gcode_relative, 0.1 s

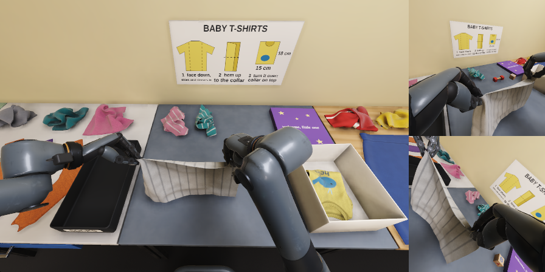R 416 -83 212, 5 1 -100, 91 42 5, 0, tips 16 45 121, 24 57 124, 6 57 123, -13 53 121. L 412 199 233, -6 -65 -76, -98 18 -8, 0, tips 15 -41 123, 24 -49 125, 6 -48 125, -13 -48 121. Base. Head 0 49. Camera 127 1 659, 66 0 -75, 0 -100 0

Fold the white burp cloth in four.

T1 G91 G1 X6.0 Y0.1 Z-4.5
T2 G91 G1 X7.0 Y0.5 Z-5.1
